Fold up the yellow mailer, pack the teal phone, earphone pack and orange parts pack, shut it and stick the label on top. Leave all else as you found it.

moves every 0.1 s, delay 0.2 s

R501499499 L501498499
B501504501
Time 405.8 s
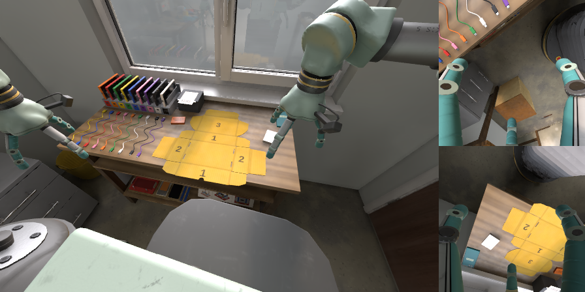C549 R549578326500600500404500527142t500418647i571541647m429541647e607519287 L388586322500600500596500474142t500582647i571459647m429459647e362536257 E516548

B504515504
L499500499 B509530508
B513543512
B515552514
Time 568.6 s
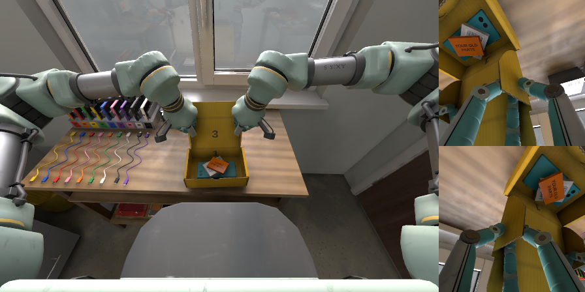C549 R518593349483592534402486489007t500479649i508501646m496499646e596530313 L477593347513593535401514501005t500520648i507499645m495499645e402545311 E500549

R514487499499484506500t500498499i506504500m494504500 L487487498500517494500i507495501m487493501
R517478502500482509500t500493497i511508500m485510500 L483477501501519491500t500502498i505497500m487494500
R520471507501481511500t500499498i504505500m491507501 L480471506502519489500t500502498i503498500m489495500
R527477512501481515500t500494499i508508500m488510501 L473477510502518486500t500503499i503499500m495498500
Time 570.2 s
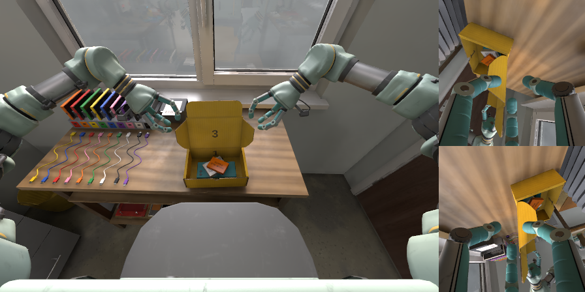C549 R535592357441580488446450433040t500472646i524514646m475514646e611547307 L459592353559580494439550562040t500528646i524486647m476486646e385556299 E500549

hold
hold
hold
R500500500
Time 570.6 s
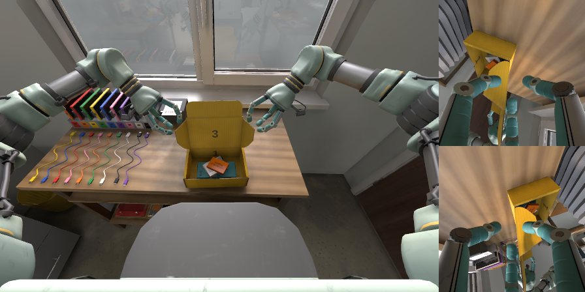C549 R535594357444581481449448432040t500472646i524514646m475514646e607547309 L460594353557581487442552563040t500528646i524486647m476486646e388556302 E500549

hold
hold
R500499499
hold
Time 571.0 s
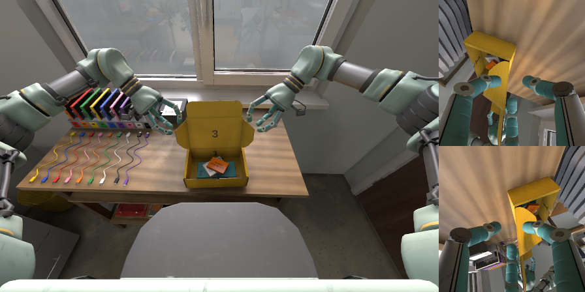C549 R535594357444581481449448432040t500472646i524514646m475514646e607547309 L460594353557581487442551563040t500528646i524486647m476486646e388556302 E500549

hold
R490501492501501500500 L512501495500501500500
R481503487 L524503492
R473504487 L532504492
R472503493500501500500 L531503497
R472502498 L529502500
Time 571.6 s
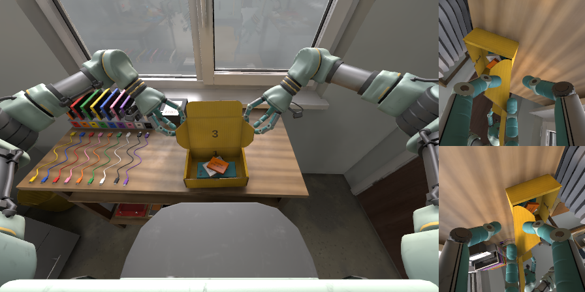C549 R531595355444581482448449431040t500472646i524514646m475514646e607547309 L464595352557581486443551564040t500528646i524486647m476486646e389556303 E500549

R473502500 L527502502
R474501500500500502500 L526501502500500498500i499498500
R476501500500500504500t500503500i496500500m503499500 L525500502500500496500t500497500i496499500m502501500
R479500499500500507500t500502499m503498499 L521500500501500493500t500497499i494500498m504502499
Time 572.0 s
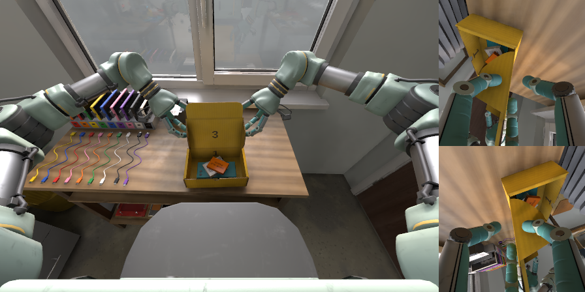C549 R522597354444581482448449432041t500472646i526512646m475514646e603548312 L474596352557581486443551564040t500528646i526488646m476486646e394558306 E500549

R483500498500500508500t500505499i492499498m507496498 L517499499501500492500t500495498i491502497m506503498
R490500497500500508500 L510500498501500492500t500496498i490502497m506503498
R495500498500501507500t500504499i491498498m505498499 L505500498501500493500t500496499i490502498m506502498
R499500498500501505500t500504499i491498498m505498499 L501501497t500497500i491502498m505501499
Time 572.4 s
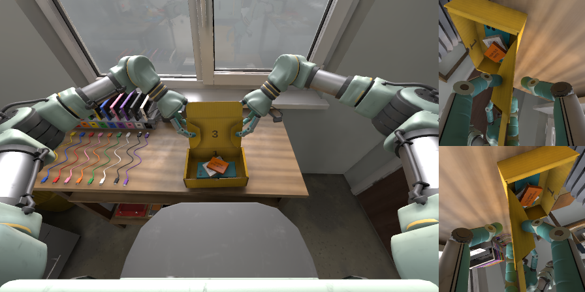C549 R515597354439577481452445432034t500475646i525511646m480511645e600551314 L480597353562577486447555564033t500524645i524489645m480489645e398561308 E500549

R501501497t500505498i490497497m506498498 L500501497t500496500i491503498m505501499
R501500497t500505499i490497497m507497498 L500500497500500499500t500495499i491504497m507502498
Rt500505498i490496496m507497497 Lt500494498i490504496m508503497
Rt500505499i490496496m508497497 Lt500494498i490505496m509503497
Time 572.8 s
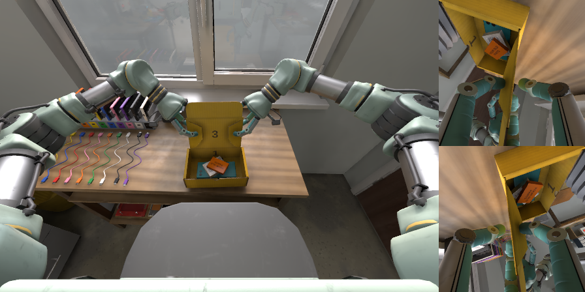C549 R514597354434573482454442432024t500481644i519509645m483508644e601554313 L481597352566574486449557565023t500520644i518491644m483492644e397564307 E500549

Rt500504499 Lt500496499i492503497
Rt500505499i490495496m509497497 Lt500496499i490505496m510503497
Rt500505498i489494495m510497496 L499499499t500496499i490505495m510503496
Rt500505498i488494494m510497495 Lt500494498i487507494m512503495
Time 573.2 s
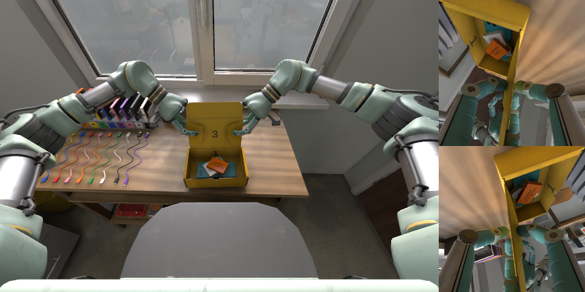C549 R514598353434573482454442433013t500486643i515508643m487505643e602555313 L481597352567573486450558564013t500513643i514493643m486495643e397564307 E500549

Rt500505498i487494494m511497495 Lt500494498i486507493m513503494
Rt500505499i487493494m512497495 Lt500494498i485508492m513503494
Rt500503499i490495495m509498496 Lt500496499i489506494m510502496
R501497499t500501499i497498498m502500499 L499497500t500499499i497502498m502500499
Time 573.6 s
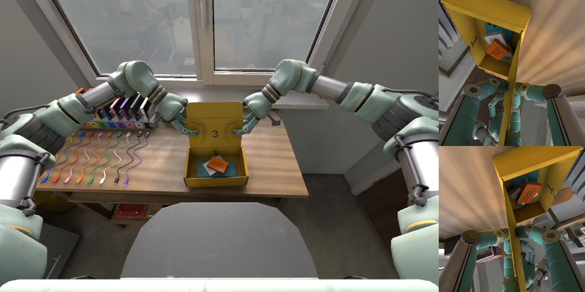C549 R514598353434573482454442433006t500491641i512506643m490501641e602555313 L481597352567573486450558564005t500509642i511494643m490499641e396564307 E500549

R502496500t500500499i500500499m500501499 L498496501t500501500i500501500m499499500
R509494501500500499500t500499500i501500500m499502500 L492493501500500501500t500502500i501500500m498498500
R518492502500500498500t500500499i499499499m500501500 L483491500500500502500t500500499i499501500m500499500
R532488503500500496500t500499500i500499499m499501500 L468488501500500504500t500501500i500501499m499499500
R540487504501500495500t500493500i504502499m495504500 L459487501500500505500t500506500i504499499m496496500
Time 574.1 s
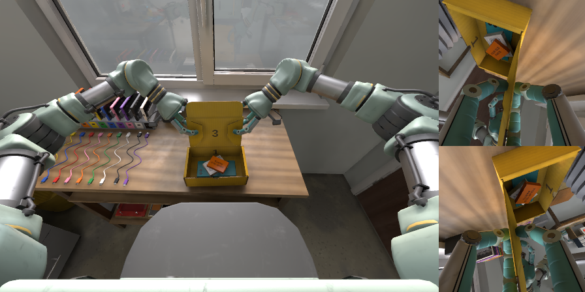C549 R515597354435573482454442432008t500490641i513508644m489501642e602554312 L480597352566574486450558564008t500510642i513492644m488499642e396563307 E500549

R533489503t500479504i514508501m485513503 L467489501t500520503i514493500m485487502
Ri514509503m484513504 L482494499t500520504i515492502m485487504
Rt500485504m488511504 Li511493502
Lt500506502m494494502
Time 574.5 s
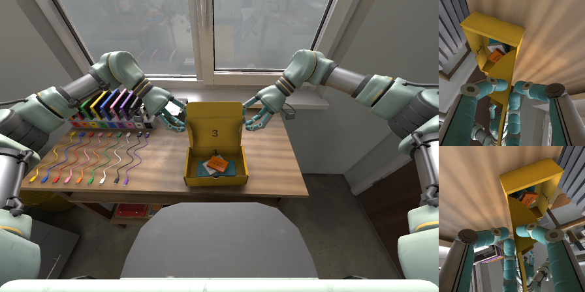C549 R527593355438576482451445432020t500483642i517509644m484505643e607550310 L469593353563577486447555564019t500517643i517491644m484495643e391559304 E500549

Rt500497501 Lt500503501i502498501
hold
Ri501501500
R500498498
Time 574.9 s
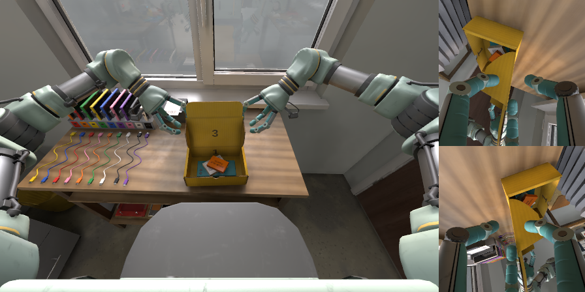C549 R528593356438577482451445432048t500468646i528516646m472516646e607549309 L467593353563577486447555564048t500532646i528484646m472485646e391558304 E500549

R500497498
hold
hold
hold
R503488500493505495500 L497506497499494503500t500505500i504498500m496497500
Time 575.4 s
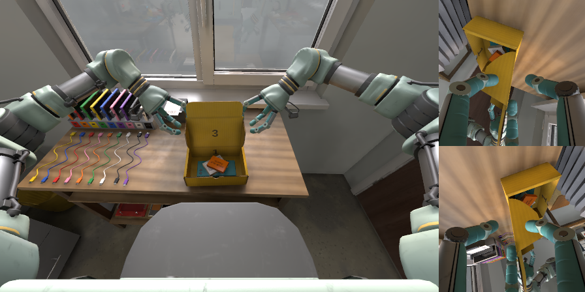C549 R528593355438577482451445432049t500467646i528517646m472516647e607549309 L467593353563577486447555564049t500533646i528484646m472484646e391558304 E500549

R505475502486512488500 L494514495497487505500
R505458506480520479500 L490524493495480509500t500512500i511494500m489493500
R501448508478524472500 L487528490493477510500t500504500i504498500m497498500
R490442512482524465500 L485529488493476511500t500510500i509495500m491495500
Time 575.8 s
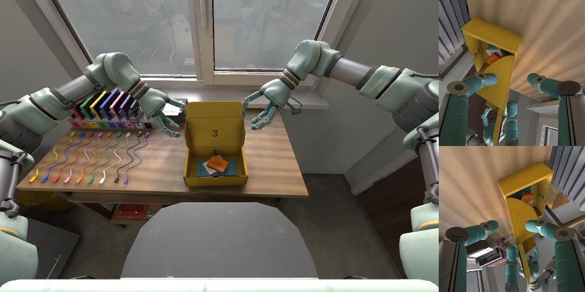C549 R529588356443579479442443442049t500467646i529517646m472516647e605546310 L466596353561579490439554558057t500537646i531482647m468482646e389559303 E500549

R477442513488520462500 L485529486492478511500t500503500i504498500m497498500
R457451510498508465500 L487527484493480510500t500511500i510494500m490494500
R443465505504495471500t500503500i497498500m502499500 L488525483493482509500t500503500i503498500m497498500
R433482497507484480500t500503499i496497499m505497498 L490522480493484509500t500510500i509495500m491495500
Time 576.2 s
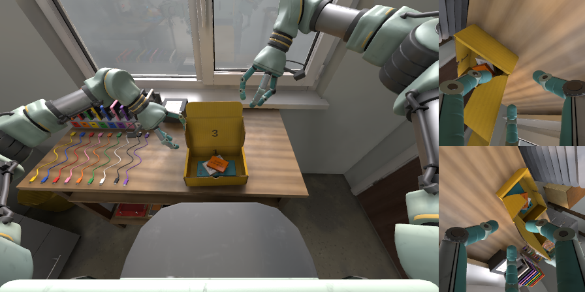C549 R526570360471592474411464472049t500467646i529517646m472516647e586525316 L461606349552586498420549534074t500546646i539478647m461477646e385562298 E500549

R433493492506480487500t500502500i498499500m503499500 L492520479493486509500t500503500i503498500m497498500
R446500489504482494500t500502500i498499500m503498500 L494518477494487509500t500511500i510494500m490494500
R462502489502487498500t500507498i491495497m509495497 L497517475495488508500t500503500i503498500m497498500
R481502492501493500500t500501500i499499500m501499500 L499516474496489507500t500510500i509495500m491495500
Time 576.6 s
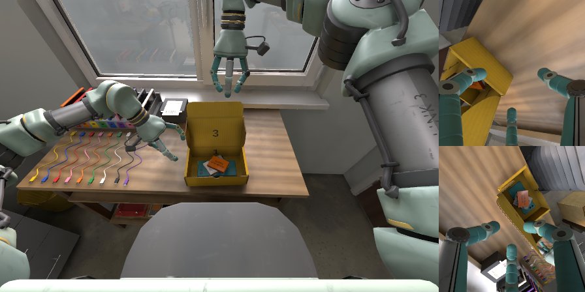C549 R505564360498598478411488455043t500470646i526515646m475514646e552514317 L458615343543590500411542514091t500554647i546473647m454473646e382564295 E500549

R492501495t500506498i492495497m509495497 L500515473497490506500t500503500i503499500m497499500
Rt500498502i503502502m496503502 L501511478498492505500t500511500i509495500m491495500
Rt500502500i497498500m503499500 L501508483499494504500t500516500i514492500m486492500
Rt500497502i504503502m494503502 L501504490t500521498i520488497m480488498
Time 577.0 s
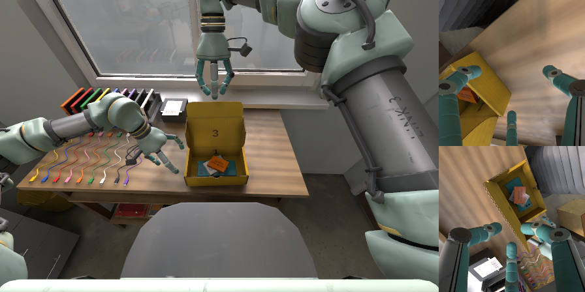C549 R498565358501598479416490447031t500475645i520512644m481511645e542515315 L457621334535594501406535500107t500562647i553469647m447469647e380565292 E500549

Rm496502501 Lt500524493i523486492m477487492
R502499498 L501499498t500521490i520488489m480489489
Lt500512493
hold
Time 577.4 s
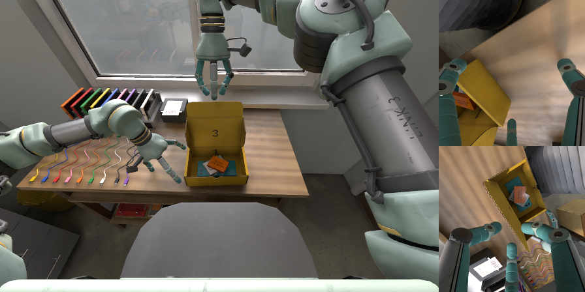C549 R497565358501598479416490448038t500473647i523514646m477513646e541515316 L457623331533595501406533496142t500587643i575456643m425457643e379566291 E500549

Lt500502499
Lt500503498
R502499498
R503499498
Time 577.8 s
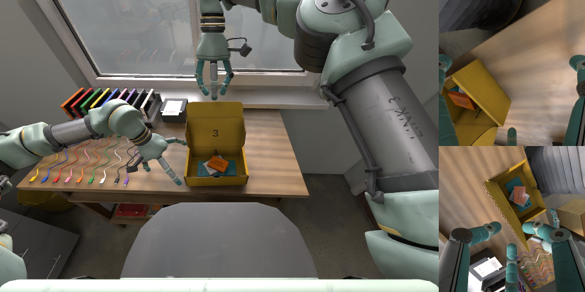C549 R498565358501598479416490448039t500472647i524514646m476514646e541515316 L457623331533595501406533496142t500596638i585451636m415451636e379566291 E500549

hold
hold
hold
hold
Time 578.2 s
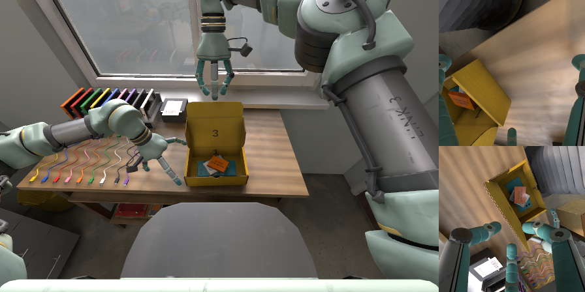C549 R498565358501598479416490448039t500472647i524514646m476514646e542515316 L457623331533595501406533496142t500598636i585451636m415451636e379566291 E500549

R502512494t500503499i498498499m502499499 L505502500500500502500t500499501i499501501m501500501
R502524491t500509497i490494496m511494496 L511504500500500504500t500495504i496503504m503501503
R502528491t500505500i497498500m504498500 L520506500m504502503
R502522494t500503501i498499501 L525505501t500496502i494503504m505503503e519502519
R501511496t500501501i500500502m500500502 L521501500t500488505i483509508m516509508
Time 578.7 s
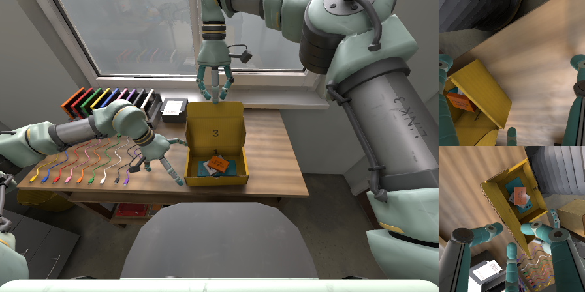C549 R498569357501598479416490447029t500477645i519511644m481511645e545516317 L459624332530595501405530496142t500596638i584452638m416451637e381567293 E500549

Rt500504500i498499501m502499501 L512496499t500493505i494503504m506503505
Rt500505500i497498500 L505493499t500491506i501499500m506504506
R501499498501500500500i496498500m504498500 L502493499t500503499i501498500m497498499
R502499498504500500500t500504500i496498500m504498500 L501494499t500498500i489505505m509504503
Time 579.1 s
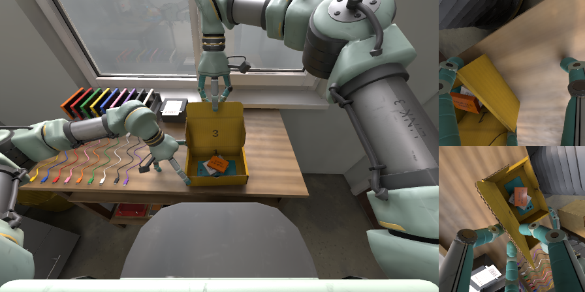C549 R498574356501598479416490448025t500480646i518511646m482511646e547518318 L464624332529596501404529496142t500586644i576457643m424457643e385567297 E500549

R503499497509500500500t500505500i497498500m504498500 Lt500488502i474514508m522511505
R502498491516500500500t500505500i496498500m504497500 Lt500478505i464520508m533518507
R502498485522500501500t500504500i496498500m504497500 Li466518507
R501497480527500501500t500505500i496498500m504497500 Lt500509499i499497502m501496502
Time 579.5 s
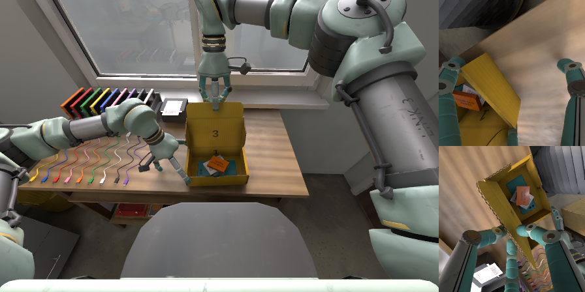C549 R498574356501599485415493447016t500486646i514509646m486508647e550517318 L465623332529596501404529496142t500579646i573461645m427462645e386566298 E500549

R501499483534500502500t500505500i496498500m504498500 Lt500514499i500495502m500495502
R501501488542500502500t500499500i496497500m505498500 Lt500513498i499494501m501494502
R500504492545500502500i498499500m505498500 Li496496502m504495502
R500507492544500502500i501500500m505497500 Li493496502m506496502
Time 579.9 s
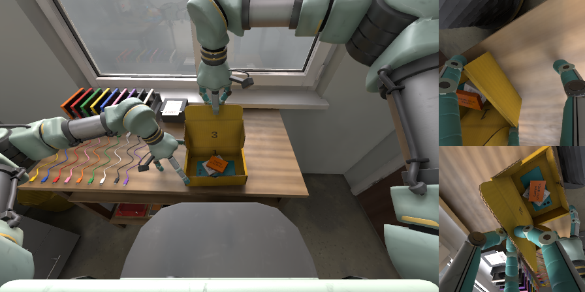C549 R499574352500598520415511448006t500490647i510506647m490505647e563512316 L464623332530595501405530496142t500580647i576461645m424461645e385566298 E500549

R501510487539500502500t500503499i497499499m503498499e490486494 Li492496502m508496502
R502513481534500502500t500508497i491496496m508497495 Lm510497502
R502517476528500502500 Li491498503m510497503
R502522474523500501500 Li490499503m511498503
